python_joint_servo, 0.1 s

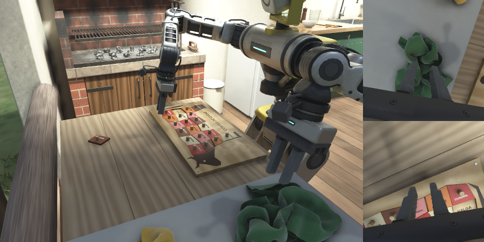R joints 104 39 -112 116 -97 72 82, 422 -142 72, 19 -2 -98, -8 -100 1, 25. L joints 129 103 -108 128 -93 99 33, 314 420 173, 25 4 -97, 15 -99 0, 25. Torso joints 393. Base. Camera 613 746 498, -26 -84 -47, -95 30 0
right.servo_j([1.812, 0.688, -1.958, 2.023, -1.701, 1.257, 1.429])
right.gripper.move(0.025)
left.servo_j([2.244, 1.802, -1.882, 2.233, -1.619, 1.727, 0.584])
left.gripper.move(0.025)
torso.move(0.393)
base.move(0.000, 0.000, 0.000)

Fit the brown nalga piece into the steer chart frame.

right.servo_j([1.782, 0.592, -1.939, 1.828, -1.703, 1.237, 1.361])
left.servo_j([2.246, 1.801, -1.880, 2.232, -1.617, 1.730, 0.584])
